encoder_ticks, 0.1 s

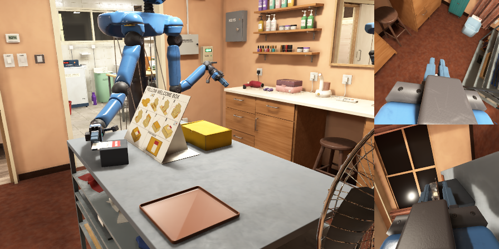R joints 69 36 36 117 -29 -32, 435 -864 915, 73 -68 -7, -5 5 -100, 30. L joints 58 -7 135 40 -94 -42, 392 441 998, 76 0 -64, 0 -100 0, 12. Torso joints 676. Base. Camera 1432 -1627 1316, -54 80 -26, 83 56 -3
2830,2455,2455,3377,1722,1689,30,2707,1969,3583,2508,975,1569,12,676,0,0,2048

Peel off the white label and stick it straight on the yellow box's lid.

2831,2454,2457,3375,1721,1691,0,2706,1969,3583,2508,976,1570,12,677,0,0,2048
